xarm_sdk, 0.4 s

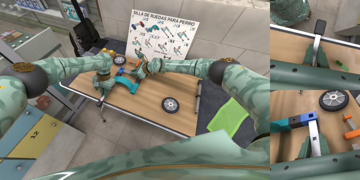R 617 -104 28, 46 62 -64, 81 -59 0, 22. L 484 86 27, -30 20 -93, 58 82 -1, 11. Base. Head -13 57. Camera 131 -16 590, 52 -12 -84, -22 -97 0
right.set_servo_cartesian([617.1, -104.2, 27.9, 179.8, -50.3, 54.0])
right.set_gripper_position(167)
left.set_servo_cartesian([484.4, 85.8, 27.4, -179.6, -21.0, 144.5])
left.set_gripper_position(84)
base.move(0.0, 0.0, 0.0)
head.move(-12.9, 57.4)

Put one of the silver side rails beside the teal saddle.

right.set_servo_cartesian([616.6, -104.4, 28.2, 179.8, -50.3, 54.3])
right.set_gripper_position(2)
left.set_servo_cartesian([495.4, 79.0, 27.2, -179.7, -21.1, 144.9])
left.set_gripper_position(0)
base.move(0.0, -0.1, 0.0)
